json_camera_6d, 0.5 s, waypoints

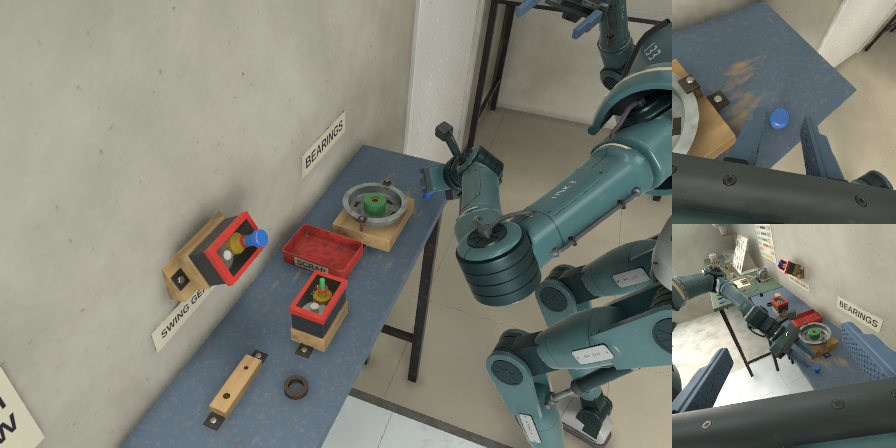R 403 -385 1067, -71 61 -34, -69 -52 51, 110. L 203 -89 1157, -19 2 98, 96 -18 19, 36. Camera 1530, 0 -77 -64
{"right": {"position": [0.403, -0.385, 1.067], "rotation": [-0.134, -0.598, -0.791, -0.689, -0.518, 0.508], "gripper": 0.110}, "left": {"position": [0.203, -0.089, 1.157], "rotation": [-0.178, -0.984, -0.016, 0.965, -0.178, 0.193], "gripper": 0.036}}

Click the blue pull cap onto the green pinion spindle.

{"right": {"position": [0.403, -0.385, 1.067], "rotation": [-0.133, -0.598, -0.791, -0.689, -0.518, 0.508], "gripper": 0.110}, "left": {"position": [0.196, -0.076, 1.195], "rotation": [-0.175, -0.984, -0.015, 0.966, -0.175, 0.189], "gripper": 0.036}}
